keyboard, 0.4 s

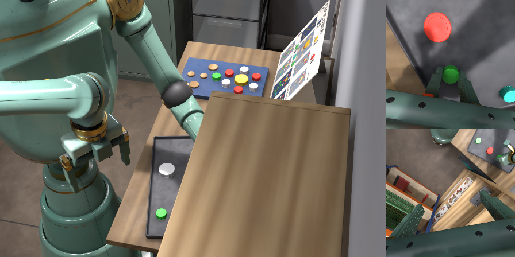R -215 870 770, 0 100 0, 80 0 61, 110. L 50 1326 990, -1 100 0, 54 1 84, 30. Base. Camera 1348, -2 70 72, 100 3 0

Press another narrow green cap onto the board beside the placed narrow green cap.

L> r14 w1 x30
